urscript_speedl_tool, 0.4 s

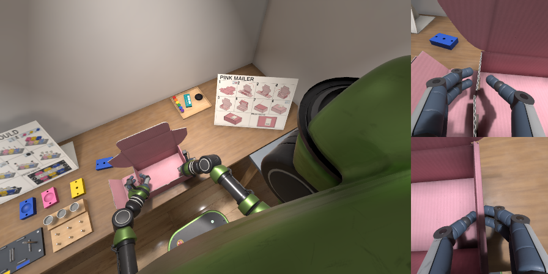R -101 874 335, -26 85 47, 87 0 49, 8, tips 0 -12 147, 12 13 145, -12 13 144. L -332 846 254, -40 53 74, 88 0 48, 23, tips 0 20 145, 12 -20 147, -12 -20 147. Base. Camera 914, 0 87 50, 100 0 0

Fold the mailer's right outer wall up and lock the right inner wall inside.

speedl(in_tool([0.000, 0.000, 0.000, 0.00, 0.00, 0.00]), a=5) # right
rq_move(255) # right
set_thumb([0.000, -0.001, 0.003]) # right
set_index([0.000, 0.000, 0.000]) # right
set_middle([0.000, 0.000, 0.000]) # right
speedl(in_tool([0.062, 0.001, -0.039, -0.03, -0.73, 0.01]), a=5) # left
rq_move(207) # left
set_thumb([0.000, 0.000, 0.000]) # left
set_index([0.000, 0.000, 0.000]) # left
set_middle([0.000, 0.000, 0.000]) # left
set_base([0.000, 0.000, 0.000])
